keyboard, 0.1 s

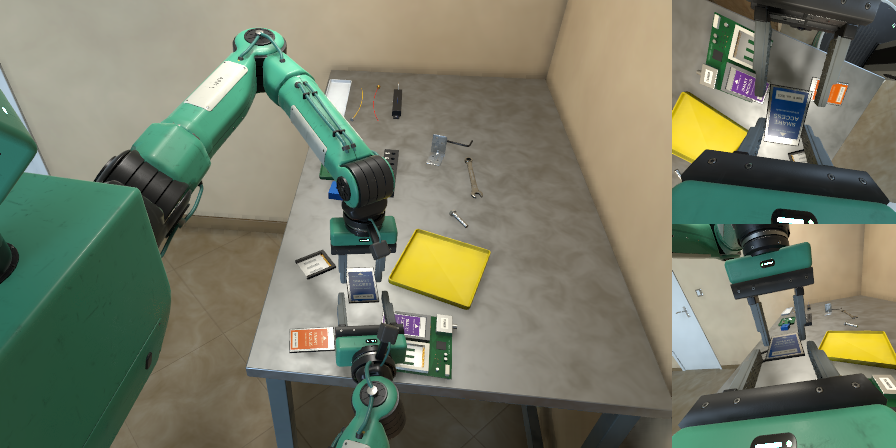R 43 710 605, -7 1 100, 100 2 7, 66. L 40 703 660, -1 100 -2, -100 -1 -5, 53. Camera 828, -1 66 75, 100 1 0

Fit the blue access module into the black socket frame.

R> w1 L> x10
